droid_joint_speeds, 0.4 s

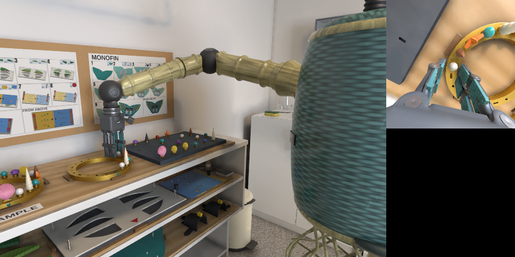R joints 107 38 64 93 103 74 -118, 815 -183 870, 1 0 -100, 21 98 0, 34. Torso joints 567. Base. Camera 332 661 1162, 19 -96 -21, -98 -20 0

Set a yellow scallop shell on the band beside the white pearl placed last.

[0.16, 0.07, 0.01, 0.11, 0.09, 0.11, 0.33, 0.70, 0.000, 0.000, 0.000, 0.000]
